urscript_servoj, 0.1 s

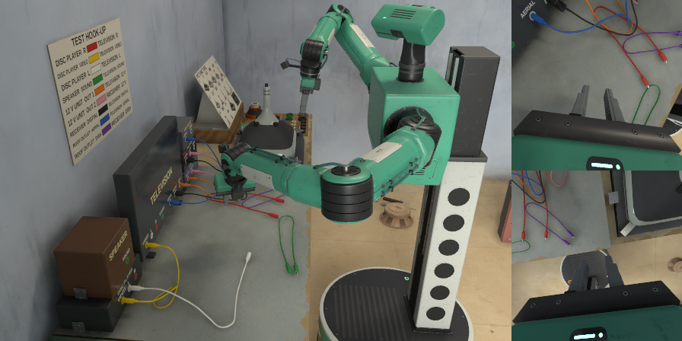R joints 139 52 -113 139 -66 79 -100, 374 -197 270, 15 0 -99, 0 -100 0, 30. L joints 100 62 -106 112 103 -53 -24, 572 237 126, 19 -46 -87, -93 -38 -1, 27. Torso joints 532. Base. Camera 357 1402 809, 11 -89 -44, -99 -11 -2
servoj([2.4275, 0.9037, -1.9731, 2.4193, -1.1561, 1.3803, -1.7494]) # right
rq_move(186) # right
servoj([1.7378, 1.0843, -1.8433, 1.9485, 1.7922, -0.9317, -0.4104]) # left
rq_move(193) # left
set_torso([0.532])
set_base([0.000, 0.000, 0.0000])

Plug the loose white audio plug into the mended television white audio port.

servoj([2.4323, 0.9035, -1.9692, 2.4149, -1.1476, 1.3859, -1.7532]) # right
servoj([1.7183, 1.1739, -1.8530, 1.9246, 1.9071, -0.9999, -0.7304]) # left
set_torso([0.529])
set_base([0.000, 0.000, 0.0001])
